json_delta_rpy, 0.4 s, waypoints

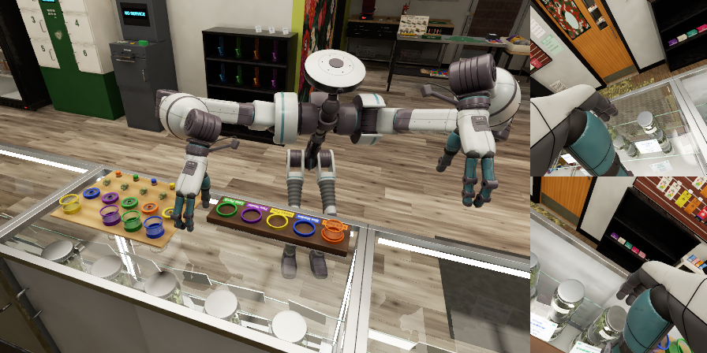R 750 -481 91, -1 0 -100, 94 -34 -1, 84, tips 22 5 153, 30 110 155, 5 110 155. L 832 172 264, 0 0 -100, -100 0 0, 119, tips 21 14 152, 30 -130 154, 6 -130 154. Base. Camera 1462 -301 678, -84 2 -54, 1 100 2

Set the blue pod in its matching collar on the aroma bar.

{"right": {"position": {"x": -9.5, "y": -143.1, "z": -4.9}, "thumb": {"thumb_x": 0.1, "thumb_y": 0.1, "thumb_z": 0.0}, "index": {"index_x": -0.1, "index_y": -0.5, "index_z": -0.1}, "middle": {"middle_x": 0.1, "middle_y": -0.4, "middle_z": 0.0}}, "left": {"position": {"x": -0.1, "y": 0.2, "z": 0.2}}}
